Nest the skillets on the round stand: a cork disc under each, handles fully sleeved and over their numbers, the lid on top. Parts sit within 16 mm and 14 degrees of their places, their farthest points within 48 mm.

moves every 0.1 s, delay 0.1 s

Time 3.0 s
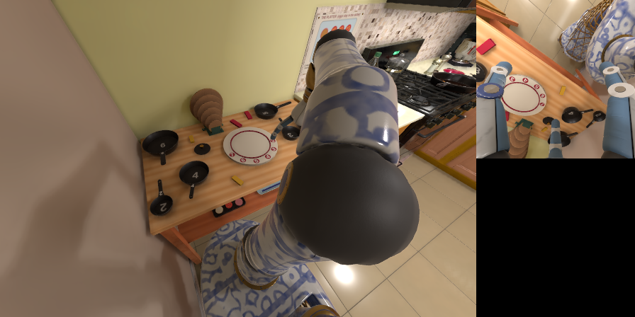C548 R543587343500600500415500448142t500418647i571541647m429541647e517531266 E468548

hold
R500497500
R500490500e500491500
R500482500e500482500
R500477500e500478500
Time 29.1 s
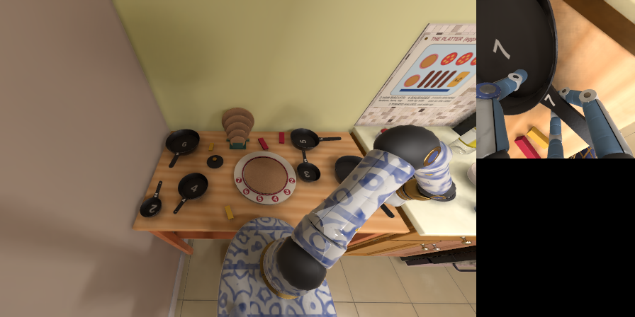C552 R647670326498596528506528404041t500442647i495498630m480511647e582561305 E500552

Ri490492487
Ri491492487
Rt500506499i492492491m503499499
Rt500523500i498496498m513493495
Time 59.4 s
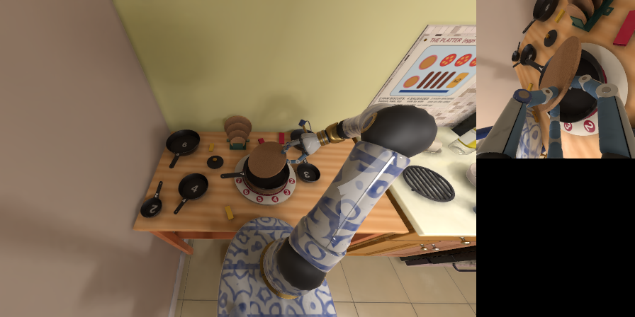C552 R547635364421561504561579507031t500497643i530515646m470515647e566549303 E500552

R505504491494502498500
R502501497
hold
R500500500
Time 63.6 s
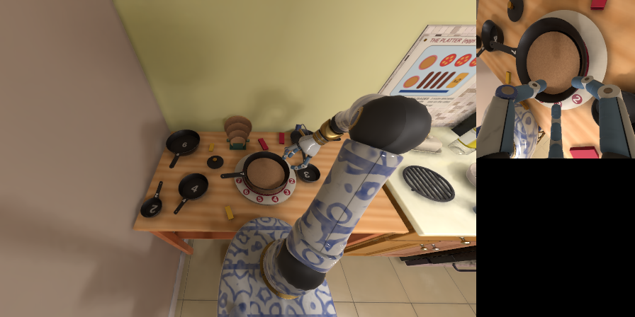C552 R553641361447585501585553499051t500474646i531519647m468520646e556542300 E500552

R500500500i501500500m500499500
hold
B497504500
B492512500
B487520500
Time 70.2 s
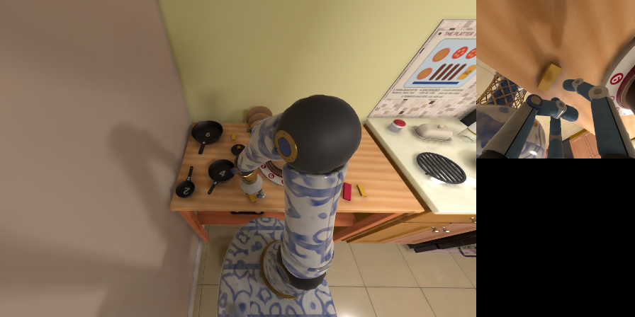C552 R514665331519598507592479533031t500526612i520511646m481511646e520535287 E500552

Rt500496508i510506500m490506500
Rt500483522
Rt500482522m490506500
Rt500485512m493504500
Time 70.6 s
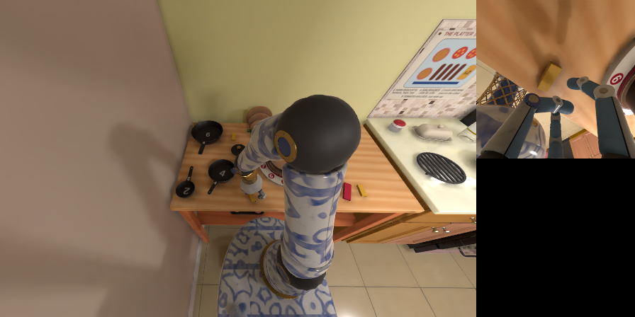C552 R514665331520598507592479533037t500516626i527515646m473516646e520535287 E500552

Rt500481512
Rt500482510
Rt500484507
Rt500486503
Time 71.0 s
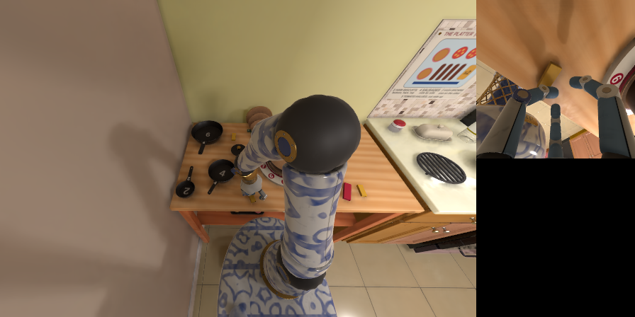C552 R514665331520598507592479533035t500494642i530517646m468519647e520535287 E500552

Rt500486502
Rt500482504
Rt500476505
Rt500476504
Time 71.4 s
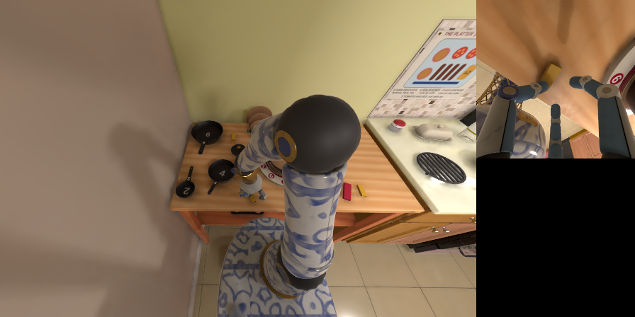C552 R514665331520598507592479533048t500475646i530517646m467519647e520535287 E500552

R499499501t500478501
R494493508500496500500t500480499
R487487516500492501500t500486498
R479480525500488501500
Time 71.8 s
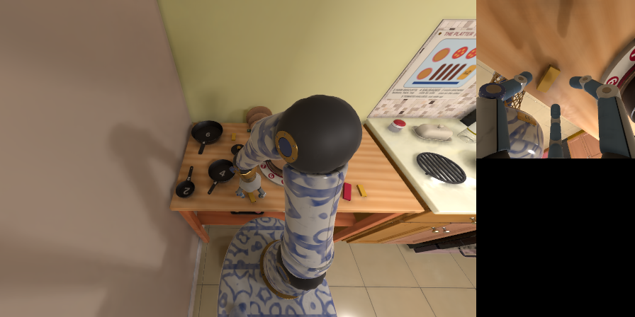C552 R512663333519598508591479537067t500447648i530517646m467519647e520535287 E500552

R472475533501484501500
R468477537501483500500
R467483538501482500500
R465491540501482501500
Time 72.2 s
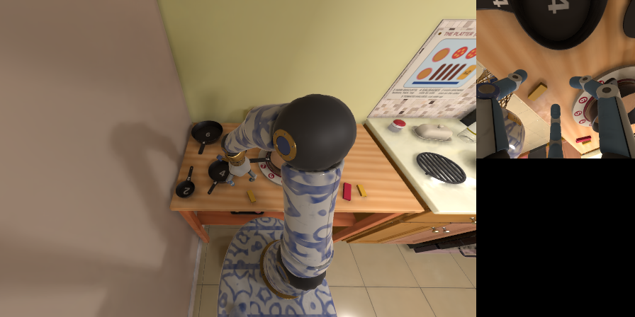C552 R499654348516598513580480557070t500442646i530517646m467519647e519535288 E500552

R465496542501483501500
R464499542502483500500
R464500542503482500500
R464500542503482500500
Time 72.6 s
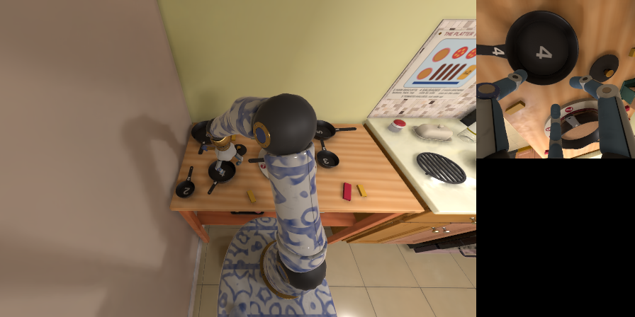C552 R483652366512598517562479576070t500442646i530517646m467519647e514541299 E500552

R464500543503482499500
R463500543503482499500
R465500541503483499500
R471500535503486500500
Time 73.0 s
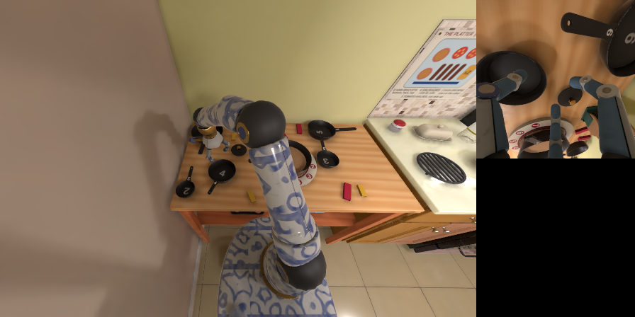C552 R467652385508597523539476589070t500442646i530517646m467519647e507552312 E500552

R478500527502487499500
R488500515501480496500e500513512
R496501505500471493500
R500500501499462491500
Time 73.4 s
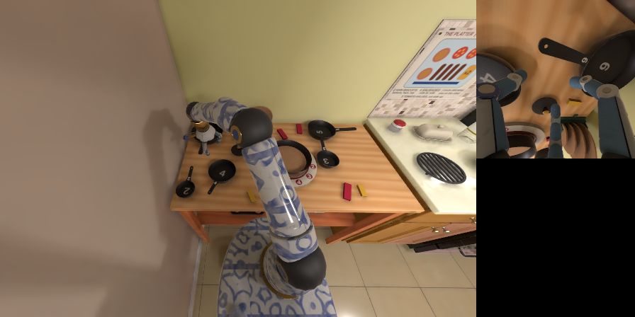C552 R459652394506597526512474596070t500442646i530517646m467519647e504561320 E500552

R500500500498456488500
R500500500498454487500
R500500500498452487500
R500500499497452487500
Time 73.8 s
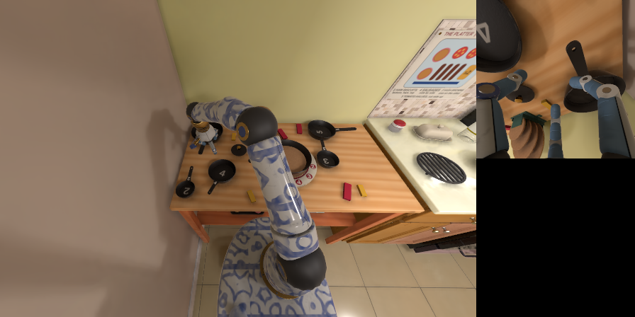C552 R459652395505596526446481582070t500442646i530517646m467519647e507562322 E500552

R501500500497453487500
R501499500497453487500
R500499500497453487500
R500500500498453487500e510505508
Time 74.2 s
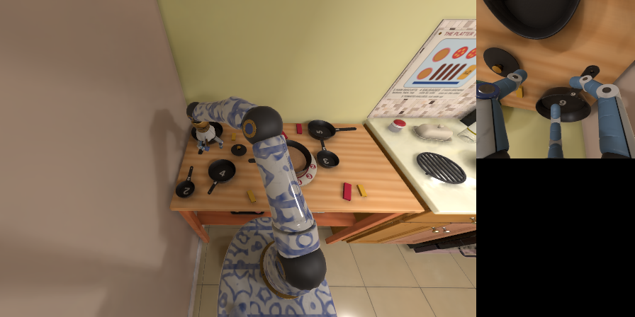C552 R459652394505596526403498525070t500442646i530517646m467519647e511563324 E500552

R500501500498453487500
R500500500497453487500
R500499500497453487500
R500500500498453487500
